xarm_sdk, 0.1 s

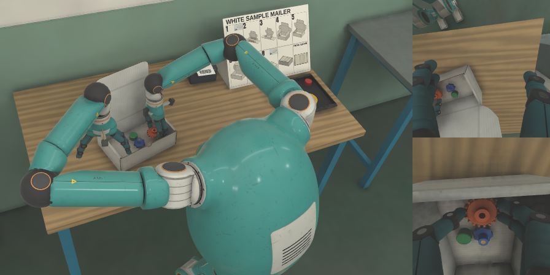R 474 5 841, -2 0 -100, -100 1 2, 47, tips 0 -32 145, 12 31 146, -12 32 146. L 355 277 1021, -1 0 -100, 41 91 0, 126, tips 0 76 146, 12 -74 147, -12 -74 147. Base. Camera -476 669 2123, 47 -47 -75, -62 -78 10
right.set_servo_cartesian([473.7, 4.8, 840.9, 178.9, -0.1, -90.6])
right.set_gripper_position(314)
right.move_thumb(0.0, -32.3, 145.1)
right.move_index(11.5, 30.6, 146.1)
right.move_middle(-11.5, 32.0, 146.4)
left.set_servo_cartesian([354.8, 277.4, 1021.3, -179.8, -0.7, 155.8])
left.set_gripper_position(850)
left.move_thumb(0.0, 75.5, 145.6)
left.move_index(11.5, -74.0, 146.5)
left.move_middle(-11.5, -73.8, 146.8)
base.move(0.0, 0.0, 0.0)

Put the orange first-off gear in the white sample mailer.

right.set_servo_cartesian([474.4, 4.0, 823.8, 179.3, 0.1, -90.6])
right.set_gripper_position(216)
right.move_thumb(0.0, -18.3, 141.7)
right.move_index(11.5, 20.0, 144.2)
right.move_middle(-11.5, 20.2, 144.3)
left.set_servo_cartesian([354.7, 277.6, 1021.5, -179.8, -0.7, 155.8])
left.move_thumb(0.0, 75.4, 145.6)
left.move_index(11.5, -73.6, 146.1)
left.move_middle(-11.5, -73.7, 146.9)
base.move(-0.1, -0.1, 0.0)
